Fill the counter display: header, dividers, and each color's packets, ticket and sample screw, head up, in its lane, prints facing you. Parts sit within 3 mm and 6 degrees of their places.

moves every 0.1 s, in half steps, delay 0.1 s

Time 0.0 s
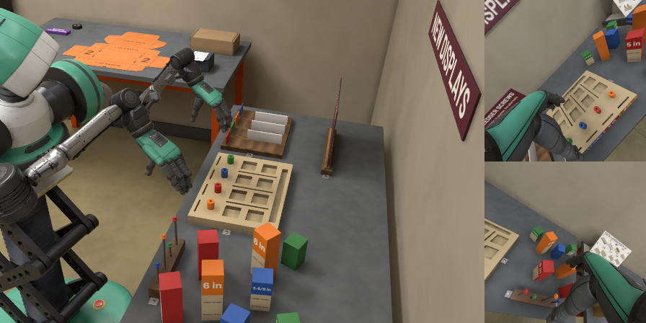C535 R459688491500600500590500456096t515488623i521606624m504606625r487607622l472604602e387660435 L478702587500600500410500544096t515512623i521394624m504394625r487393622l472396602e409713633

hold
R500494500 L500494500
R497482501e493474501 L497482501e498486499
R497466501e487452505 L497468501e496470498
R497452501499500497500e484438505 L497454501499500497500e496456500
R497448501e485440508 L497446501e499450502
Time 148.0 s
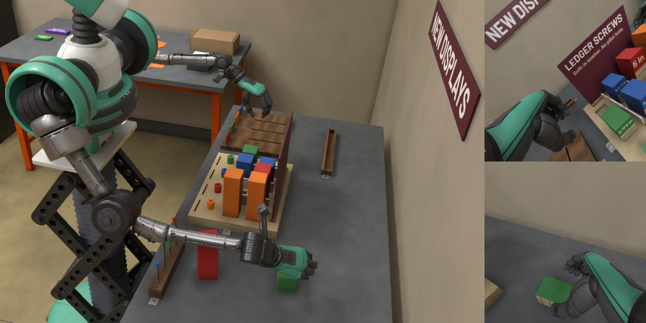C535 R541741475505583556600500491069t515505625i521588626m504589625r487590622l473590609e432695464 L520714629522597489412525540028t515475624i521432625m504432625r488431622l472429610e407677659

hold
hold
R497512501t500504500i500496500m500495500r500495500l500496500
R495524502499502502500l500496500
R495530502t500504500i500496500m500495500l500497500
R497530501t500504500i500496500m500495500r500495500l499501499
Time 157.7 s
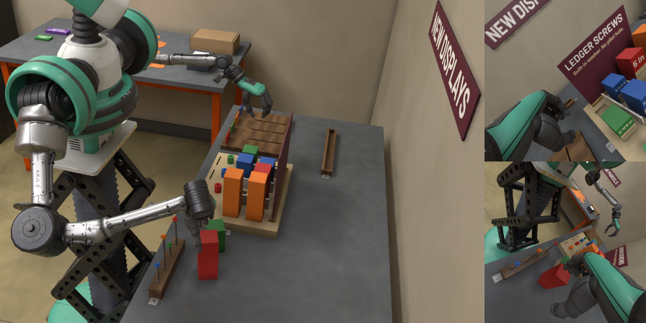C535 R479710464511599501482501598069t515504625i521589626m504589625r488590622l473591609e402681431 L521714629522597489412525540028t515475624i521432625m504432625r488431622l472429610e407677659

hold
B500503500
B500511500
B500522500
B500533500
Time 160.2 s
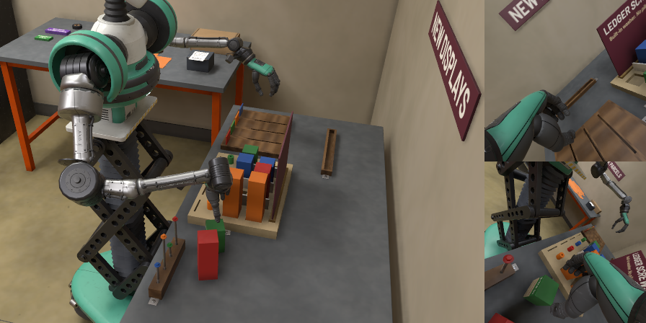C535 R488729510510599501482501598069t515504625i521589626m504589625r488590622l473591609e410685478 L530714673522597489412525541028t515475624i521432625m504432625r488431622l472429610e416677703

R501532503
R500510500
hold
hold
hold
R496504494t500501500i500499500m500497500r500498500l500497501
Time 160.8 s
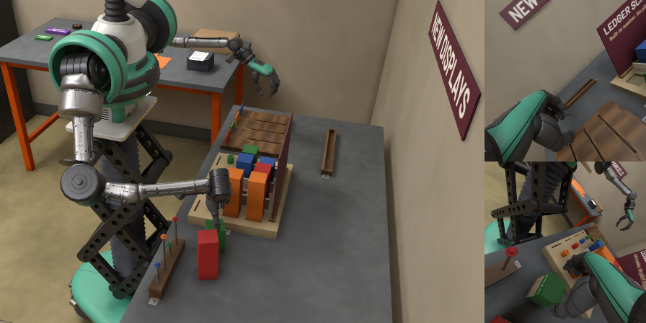C535 R489735511510599501482501598069t515504625i521589626m504589625r488590622l473591609e410687480 L530714673522597489412525541028t515475624i521432625m504432625r488431622l472429610e416677703

R494510490t500503500i500497500m500495500r500496500l500495501
R495514491m500495500r500496500
R496518494500498500500i500497500m500495500r500495500l500497500
R497520496t500503500i500497500m500495500r500495500l500497499
R498520499i500497500m500495500r500495500l500497500
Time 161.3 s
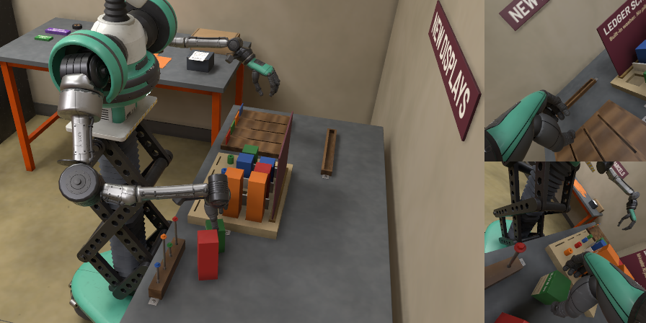C535 R487739509511599501481501598062t515507625i521586626m504583626r488584622l473585610e409688480 L530714673522597489412525541028t515475624i521432625m504432625r488431622l472429610e416677703

R500520500t500503500i500497500m500495500r500495500l500496500
R500520500t500503500i500496500m500499500r500495500l499495500
R500520500t500503500i500496500m500501500r500495500l500496500
R500518500t500504500i500496500m500501500r500495500l500496500
R500514500t500504500i500495500r499500500l500496500
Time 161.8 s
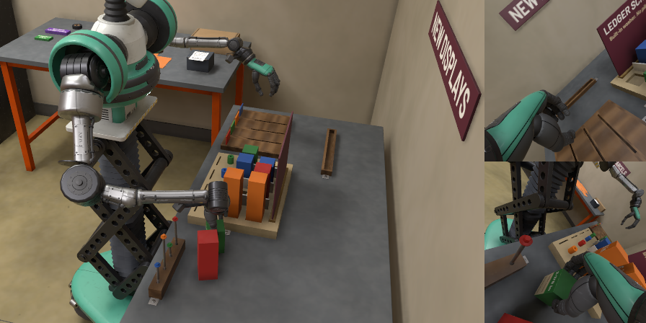C535 R487745509510599501481501598053t515512625i521580626m504580626r488577622l473578609e409689481 L530714673522597489412525541028t515475624i521432625m504432625r488431622l472429610e416677703

R500510500t500504500i500495500l500496500
R500506500i500498499m500499499r500499500l500499500
Rt501512498i500495499m500496499r500498499
Rt502521497i500491499m500494499r500497499
Rt502522496i500489498r500497499
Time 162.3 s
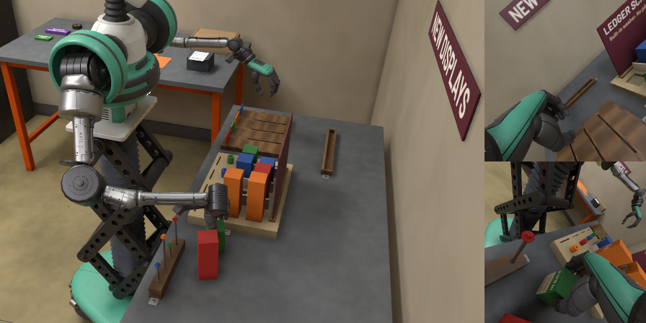C535 R487746509511599501481501598049t515514624i521578625m504578625r487576622l473575609e409689482 L530714673522597489412525541028t515475624i521432625m504432625r488431622l472429610e416677703

R500498500t502522496i500486498m500493499l500499500
R500482500t501522496l500498500
R499460502
R499432506
R495410515
